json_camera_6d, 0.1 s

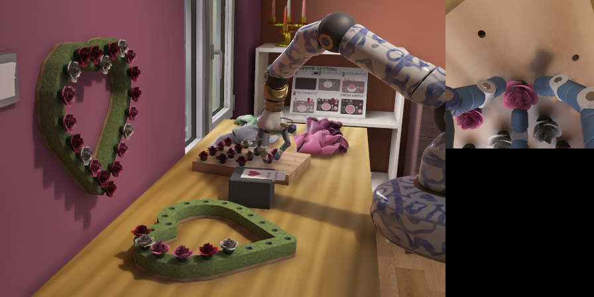R 143 22 1702, -6 94 34, -99 -3 -11, 31, tips 0 -24 146, 21 12 146, -20 12 146. Base. Camera 529, 1 -96 -27
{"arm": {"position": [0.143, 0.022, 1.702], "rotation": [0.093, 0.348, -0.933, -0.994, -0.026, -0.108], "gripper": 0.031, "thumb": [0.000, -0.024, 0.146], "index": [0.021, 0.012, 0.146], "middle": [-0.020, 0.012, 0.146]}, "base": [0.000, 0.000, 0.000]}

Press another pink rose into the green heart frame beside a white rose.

{"arm": {"position": [0.143, 0.020, 1.702], "rotation": [0.094, 0.349, -0.933, -0.994, -0.026, -0.109], "gripper": 0.016, "thumb": [0.000, -0.019, 0.145], "index": [0.016, 0.009, 0.144], "middle": [-0.016, 0.009, 0.144]}, "base": [0.000, 0.000, 0.000]}
